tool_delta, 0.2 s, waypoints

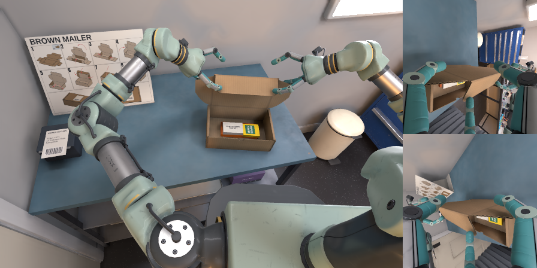R 300 513 627, -68 65 34, 39 72 -58, 100, tips 0 -58 147, 50 29 147, -51 29 146. L 66 513 635, 71 64 28, 43 -72 55, 100, tips 0 58 147, 50 -29 147, -50 -29 146. Base. Camera 1544, 4 81 59, 100 -4 0

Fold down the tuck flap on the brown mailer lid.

R500503498493509512479t500511500i490494500m511494500 L500496498507509489479t500488500i491506500m511506500 B500500500
